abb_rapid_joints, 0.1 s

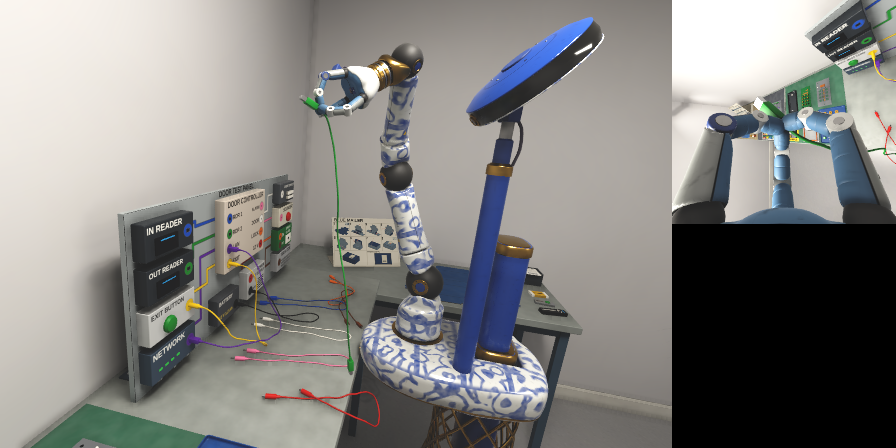R joints 14 25 134 51 103 -97 31, 347 305 715, 65 55 -51, -40 -32 -86, 0, tips 0 -8 130, 8 1 134, -8 2 134. Torso joints 572. Base. Camera 137 1055 663, 19 -95 -24, -97 -22 8
MoveAbsJ [14.5,25.5,133.9,51.1,102.9,-97.3,31.3], vmax, fine, tool0;
g_MoveTo 0.4;
Set_thumb [0.0,-8.0,130.0];
Set_index [8.2,1.5,134.3];
Set_middle [-8.1,1.7,134.3];
Set_torso [572.4];
Set_base [0.0,0.0,0.0];

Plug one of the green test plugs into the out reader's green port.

MoveAbsJ [14.8,25.6,134.2,51.5,102.7,-97.0,31.6], vmax, fine, tool0;
g_MoveTo 11.9;
Set_thumb [0.0,3.4,121.4];
Set_index [-16.7,-9.5,110.2];
Set_middle [16.8,-9.3,110.2];
Set_base [0.2,0.0,0.0];
